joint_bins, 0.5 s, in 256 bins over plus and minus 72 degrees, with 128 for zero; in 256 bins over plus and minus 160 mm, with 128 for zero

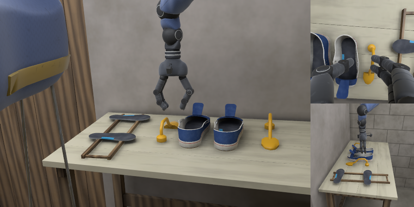R joints 90 25 -120 79 -64 10 54, 830 -179 143, -10 0 -99, -2 100 0, 47, tips 0 -35 176, 15 34 178, -15 35 178. Torso joints 944. Base. Camera -357 -519 517, 90 32 -28, 31 -95 -6

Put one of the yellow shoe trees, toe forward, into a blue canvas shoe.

126 125 130 129 133 119 132 65 128 131 128 128 125 128 128 125 128 128 128 128 128
